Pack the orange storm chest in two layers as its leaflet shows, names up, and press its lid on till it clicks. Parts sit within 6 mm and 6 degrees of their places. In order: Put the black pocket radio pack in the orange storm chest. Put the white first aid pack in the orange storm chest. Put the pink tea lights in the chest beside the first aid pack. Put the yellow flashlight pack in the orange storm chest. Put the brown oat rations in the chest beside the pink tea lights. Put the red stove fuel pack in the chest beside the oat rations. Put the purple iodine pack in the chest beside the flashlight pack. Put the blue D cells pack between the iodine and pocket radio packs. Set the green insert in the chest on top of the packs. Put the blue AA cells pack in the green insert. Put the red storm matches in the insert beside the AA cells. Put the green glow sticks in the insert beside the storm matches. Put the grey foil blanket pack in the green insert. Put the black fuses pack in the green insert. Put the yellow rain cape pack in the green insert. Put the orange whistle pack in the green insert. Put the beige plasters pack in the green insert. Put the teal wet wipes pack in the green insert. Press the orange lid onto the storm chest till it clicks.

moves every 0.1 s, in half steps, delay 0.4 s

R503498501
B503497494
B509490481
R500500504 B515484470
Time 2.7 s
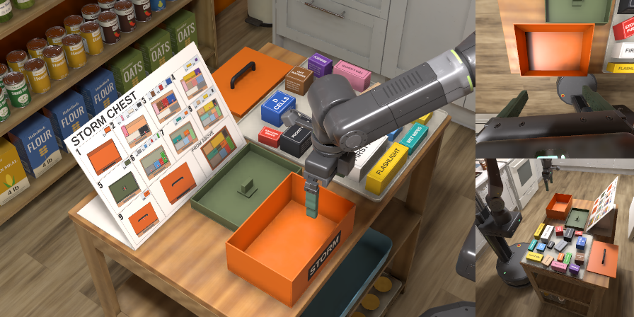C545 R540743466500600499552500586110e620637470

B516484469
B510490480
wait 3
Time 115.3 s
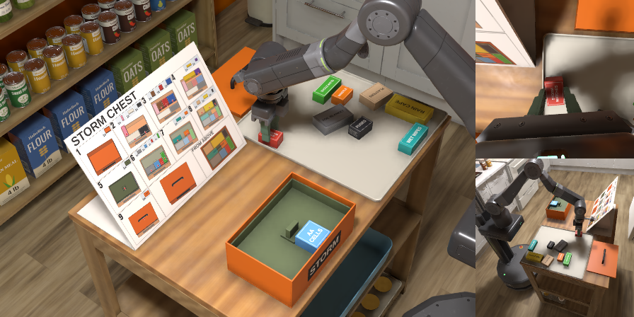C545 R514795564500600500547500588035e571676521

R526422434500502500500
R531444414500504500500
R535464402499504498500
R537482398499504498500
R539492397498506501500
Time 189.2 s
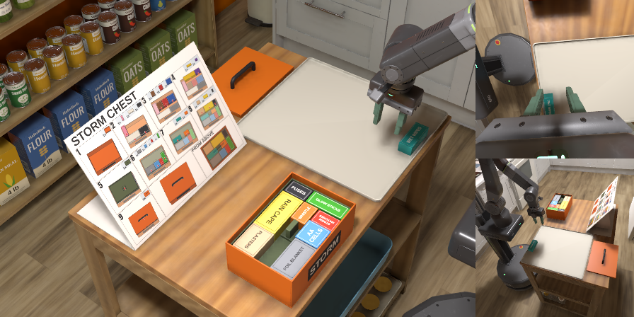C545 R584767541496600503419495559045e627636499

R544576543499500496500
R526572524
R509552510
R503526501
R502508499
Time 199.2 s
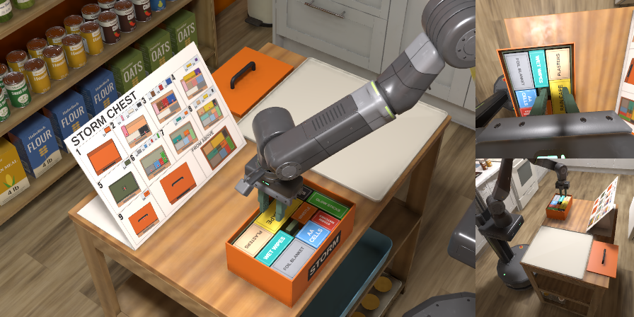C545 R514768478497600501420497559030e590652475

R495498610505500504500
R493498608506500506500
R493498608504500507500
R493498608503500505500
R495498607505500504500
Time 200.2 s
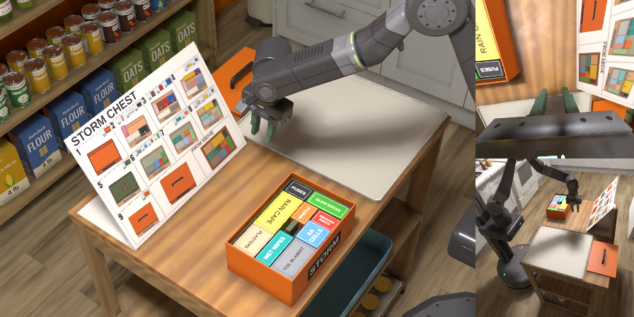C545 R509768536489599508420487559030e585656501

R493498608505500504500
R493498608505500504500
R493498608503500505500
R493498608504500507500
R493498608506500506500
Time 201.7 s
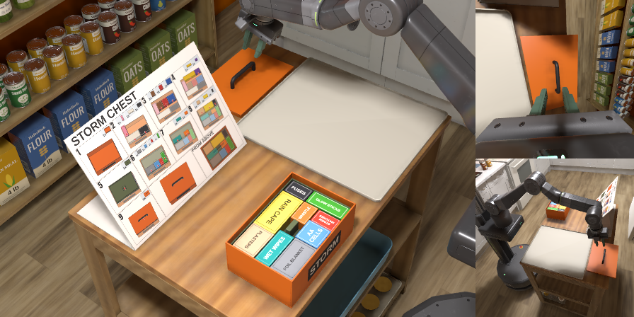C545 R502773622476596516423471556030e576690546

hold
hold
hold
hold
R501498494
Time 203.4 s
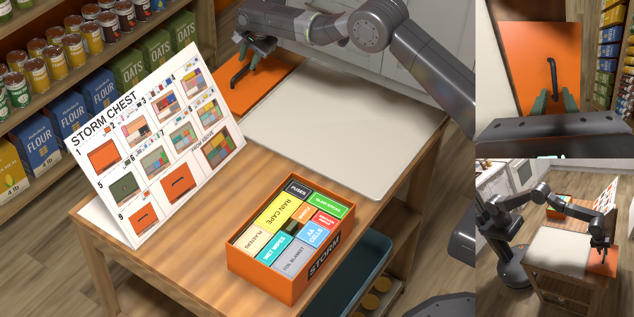C545 R498788627475595518423469556030e572701549

hold
R502496499
R502498499500498500478
hold
R502500499
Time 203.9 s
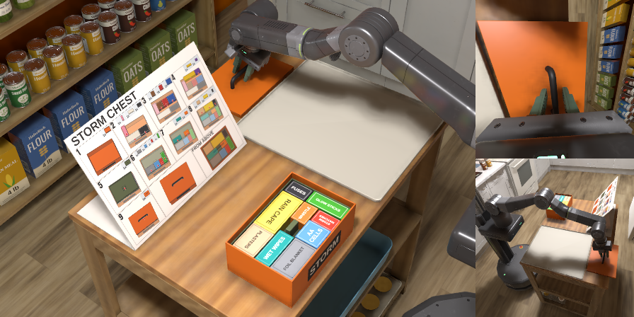C545 R494796627475595518423469556030e568711550

hold
hold
hold
hold
hold
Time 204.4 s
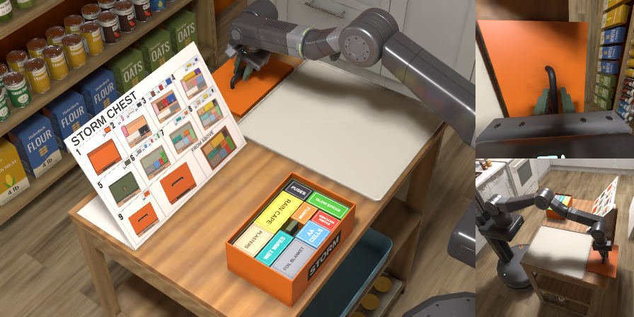C545 R494796627475595518423469556012e568712550

R502470499
R506444494
R520426477
R541430453
R559444434
R570462421
R574476414
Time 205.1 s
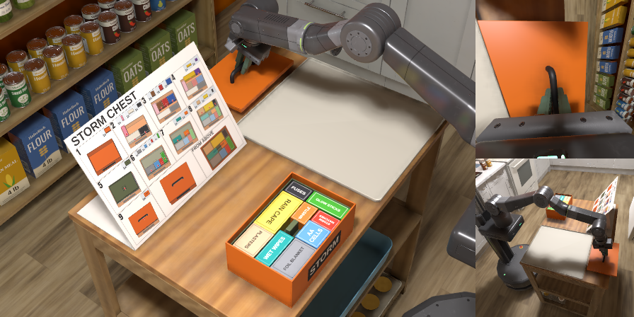C545 R495790626475595518423469556012e569708549

R576480412
R578482411
R578482411
R578482411
R576484412
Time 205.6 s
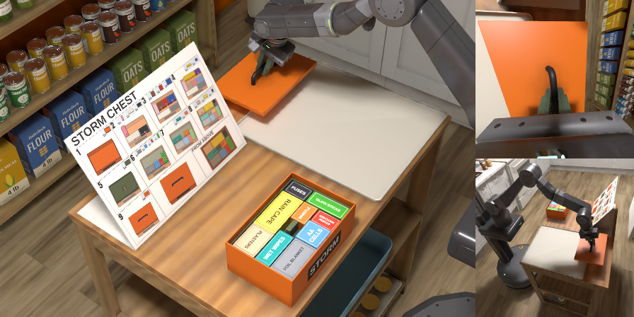C545 R512779607475595518423469556012e579678538

R576484412
R576484412
R576482412
R579482413
R578484411
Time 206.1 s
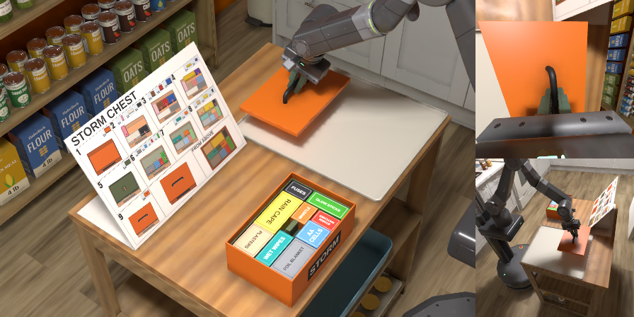C545 R532775584475595518423469556012e592658525

R576484412
R572484410
R567484406
R553484399
R535484392498500501500
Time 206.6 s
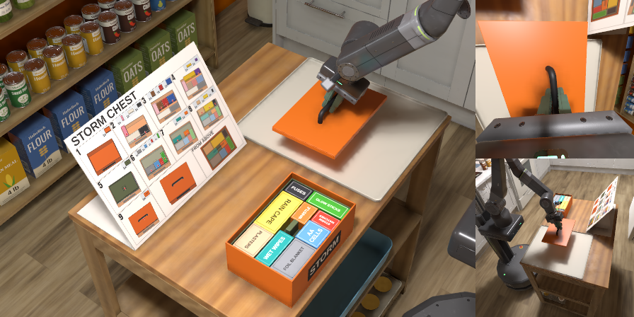C545 R552772560475595518423469556012e607644510

R507486389
R479488391
R449492399
R426494412
R411496425
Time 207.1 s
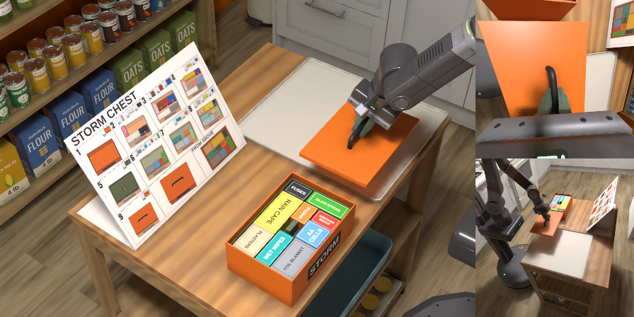C545 R566768534475595518423469556012e623636496

R404496432
R399496436
R398496439
R400496442
R405498446
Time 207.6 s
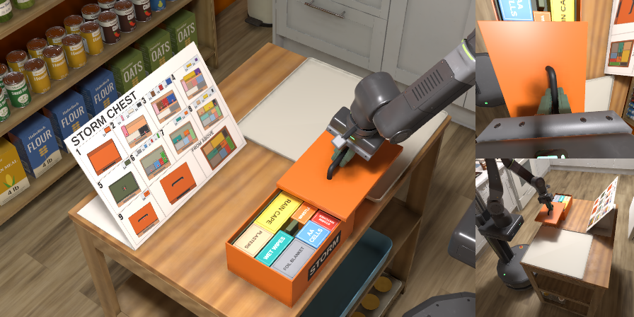C545 R549766510475595518423469556012e619637487

R428504457
R455508473
R479504487
hold
hold
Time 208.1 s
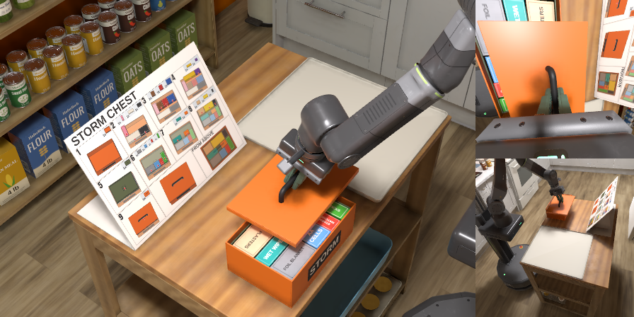C545 R523767494476595518423470556012e603644479

hold
hold
hold
R504496502
R505496504
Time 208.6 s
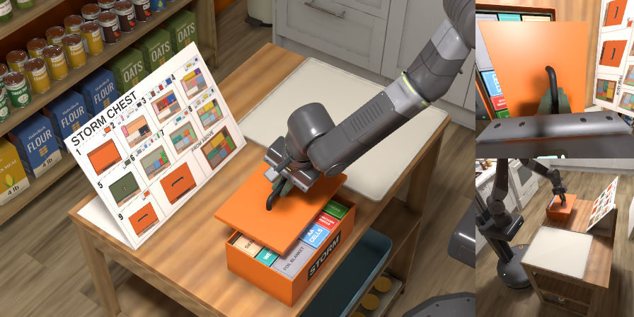C545 R519768492475595518423469556012e598647477

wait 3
R510498479
R517500457
R523500441
R523502441500500500500
R519506453
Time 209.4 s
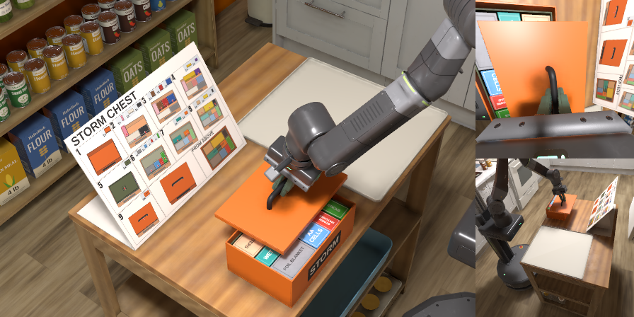C545 R519768492475595518423469556012e598647477

R513510472
R505512487500500500500
R502512496
R503506501
hold
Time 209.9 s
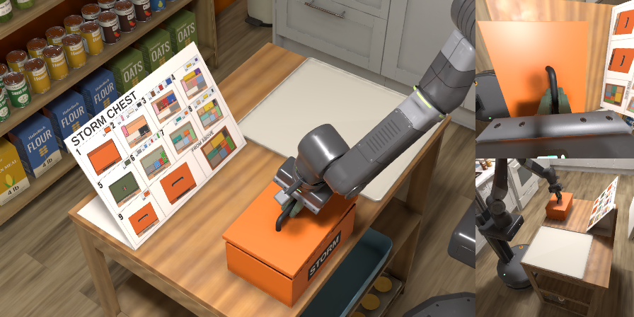C545 R524770478475595518423469556012e600646471

hold
R503508501
R503520501
R504526499
R504534499
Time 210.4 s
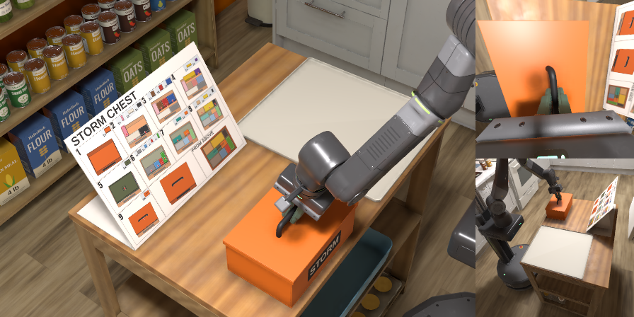C545 R524773477476595518423469556012e598647470

R507532500
hold
hold
R507516500
R507506500
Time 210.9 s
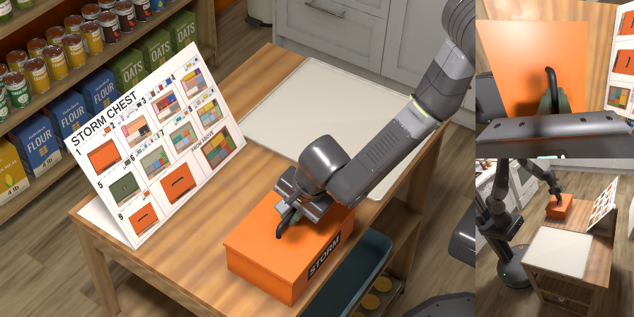C545 R523775477474595518424468557012e596649469

R506498498
R504490499
R504488499
hold
hold
R503492498500500500522
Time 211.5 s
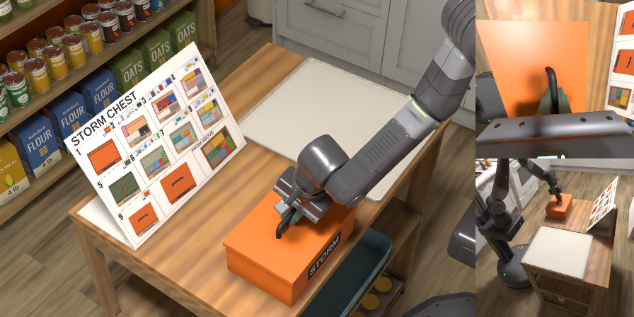C545 R523775477475595518424469557012e597649470

hold
hold
hold
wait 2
R504490499
R511468495
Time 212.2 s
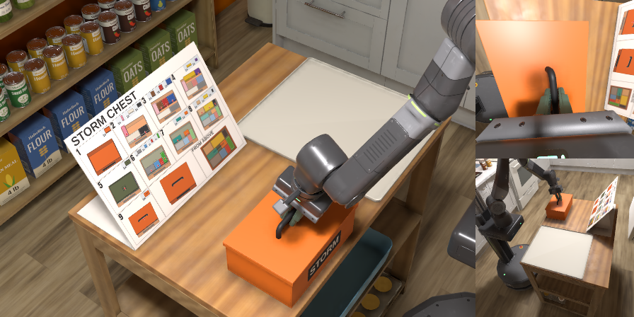C545 R523774477476595518423470557026e597648470

R520444494
R533428495
R542422498
R550422502
R547434505
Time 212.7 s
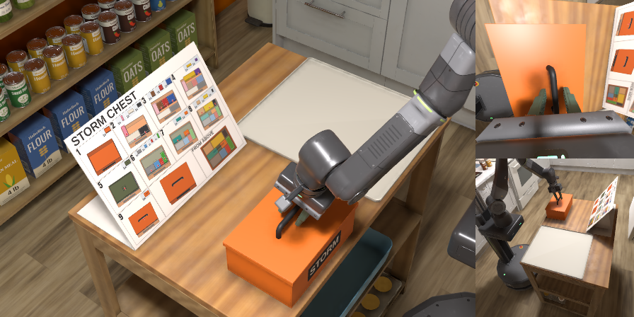C545 R525770476476595518423470557034e600647470

R535450505
R519472504
R509488503
hold
hold
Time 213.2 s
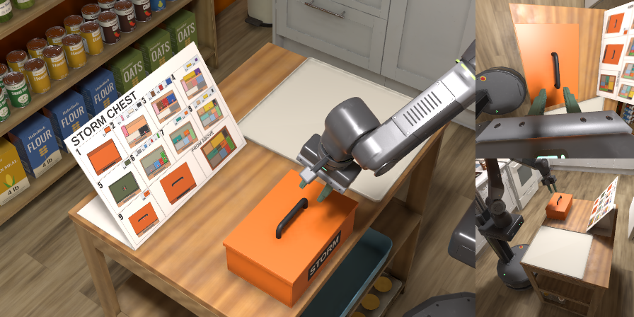C545 R535751476476595518423470557034e619638475

hold
hold
R501500502
hold
hold
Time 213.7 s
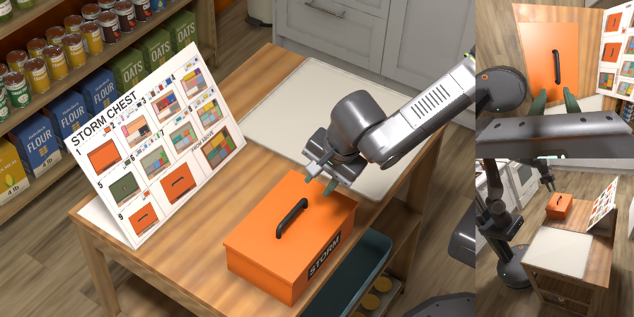C545 R537748476476595518423470557034e623636476

hold
hold
hold
hold
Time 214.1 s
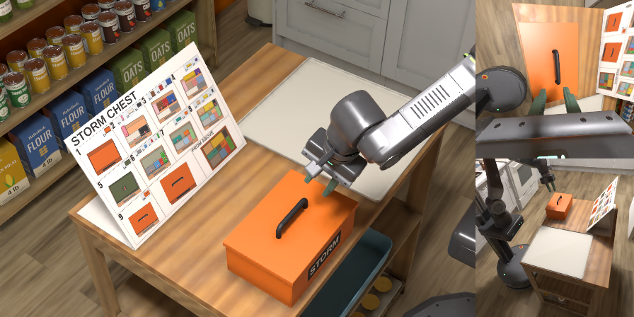C545 R537748476476595518423470557034e623636476

hold
hold
hold
hold
hold
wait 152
done
